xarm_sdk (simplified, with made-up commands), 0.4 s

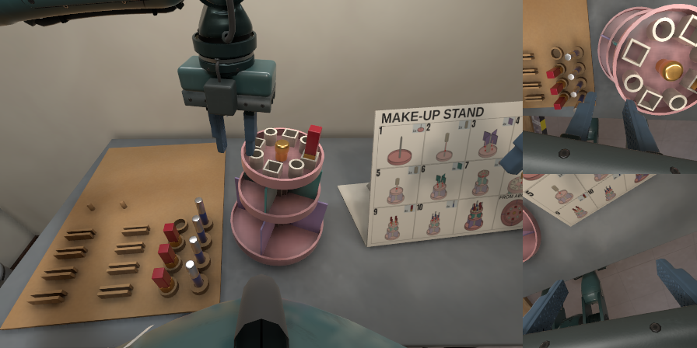R 302 -351 319, -1 -1 -100, -16 -99 1, 110. L 399 39 275, 0 -1 -100, -18 -98 1, 34. Base. Camera 111 0 497, 71 0 -70, 0 -100 0
right.set_servo_cartesian([301.8, -350.8, 319.5, 179.5, 0.4, -9.0])
right.set_gripper_position(850)
left.set_servo_cartesian([398.6, 39.1, 275.5, 179.7, -0.3, -10.3])
left.set_gripper_position(264)
base.move(0.0, 0.0, 0.0)

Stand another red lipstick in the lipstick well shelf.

right.set_servo_cartesian([301.9, -350.9, 319.3, 179.4, 0.4, -9.0])
left.set_servo_cartesian([383.8, 127.9, 219.1, 179.9, 0.1, -1.9])
base.move(0.1, -0.1, 0.0)
